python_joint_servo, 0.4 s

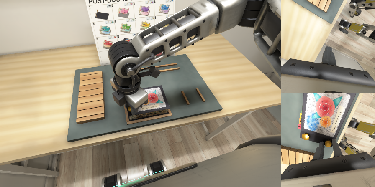R joints 96 22 -110 118 -93 72 157, 327 -44 861, 0 0 -100, -89 -46 0, 27. L joints 97 78 -79 138 -76 101 -16, 280 270 1000, 0 0 -100, -98 -21 0, 0. Torso joints 383. Base. Head -15 54. Camera 110 -19 1246, 56 -15 -81, -26 -96 0
right.servo_j([1.671, 0.392, -1.911, 2.055, -1.626, 1.261, 2.746])
right.gripper.move(0.027)
left.servo_j([1.694, 1.364, -1.379, 2.415, -1.318, 1.755, -0.284])
left.gripper.move(0.000)
torso.move(0.383)
base.move(0.000, 0.000, 0.000)
head.move(-0.268, 0.947)

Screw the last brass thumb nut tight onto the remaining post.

right.servo_j([1.676, 0.387, -1.919, 2.055, -1.625, 1.255, 1.802])
left.servo_j([1.686, 1.368, -1.385, 2.420, -1.330, 1.747, -0.285])
torso.move(0.387)
head.move(-0.265, 0.947)
